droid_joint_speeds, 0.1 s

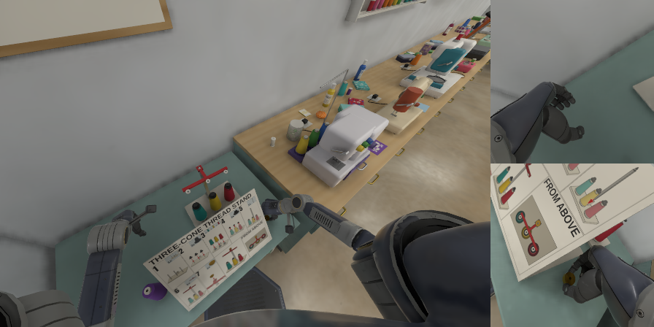R joints 81 37 -118 78 73 -40 -63, 378 -164 31, 0 0 -100, 44 90 0, 12, tips 15 27 124, 16 63 125, 7 44 67, -10 41 59, -21 40 54. L joints -46 -24 55 116 0 -70 35, 369 350 188, 0 0 -100, -82 -57 0, 50, tips 15 -15 124, 21 -79 126, 4 -79 125, -12 -80 122, -27 -82 109. Torso joints 718. Base. Camera 107 -12 823, 61 -10 -78, -16 -99 0

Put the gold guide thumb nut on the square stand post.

[-0.02, 0.37, 0.29, 0.46, 0.10, -0.42, 0.26, 1.00, 0.000, 0.000, 0.000, 0.000, 0.000, 0.000, 0.000, 0.000, -0.014, 0.000, 0.000, 0.000, 0.000, 0.000, 0.000, 0.00, 0.01, 0.01, 0.00, 0.00, 0.00, 0.00, 0.48, 0.000, 0.000, 0.000, 0.000, 0.000, 0.000, 0.000, 0.000, 0.000, 0.000, 0.000, 0.000, 0.000, 0.000, 0.000, 0.000, 0.000, 0.000, 0.00]
